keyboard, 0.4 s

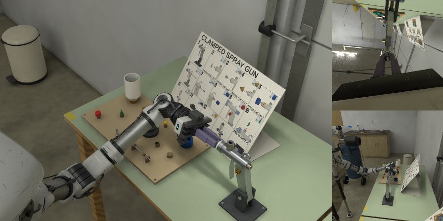R 140 862 863, 66 -1 -75, 71 33 62, 16. Base. Camera 1030, 0 65 76, 100 1 0

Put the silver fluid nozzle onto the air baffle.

> i30 l35 x6
